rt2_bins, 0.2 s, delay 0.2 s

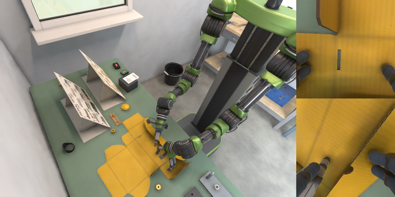R 630 19 863, 26 23 -94, -71 -61 -35, 69, tips 0 -45 146, 12 39 143, -12 44 147. L 662 141 820, 22 4 -97, 4 -100 -3, 101, tips 0 61 145, 12 -58 146, -12 -57 147. Base. Camera 1017 339 1829, -42 -49 -76, -81 58 8

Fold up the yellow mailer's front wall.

0 128 128 128 128 128 128 105 128 128 128 128 130 129 128 128 128 128 128 128 128 128 128 51 128 128 128 128 128 128 128 127 129 128 128 128
